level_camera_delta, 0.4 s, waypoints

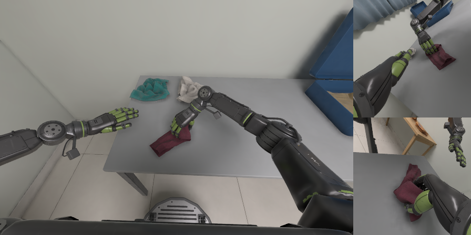R 34 551 364, -8 100 -5, -86 -10 -50, 53, tips 15 17 124, 21 84 126, 4 86 125, -13 85 121, -27 86 109. L -236 473 317, 33 91 26, -71 42 -56, 29, tips 55 -104 74, 27 -143 97, 4 -153 102, -18 -145 97, -40 -123 85. Base. Head 1 50. Camera 1332, 0 77 64, 100 0 0

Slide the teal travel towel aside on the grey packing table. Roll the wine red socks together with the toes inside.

R497500498499500501481t500510498i500490499m500490499r500490500l500490500 L500500500500501500499t500500500i500500500m500501501r500500500 B500500500
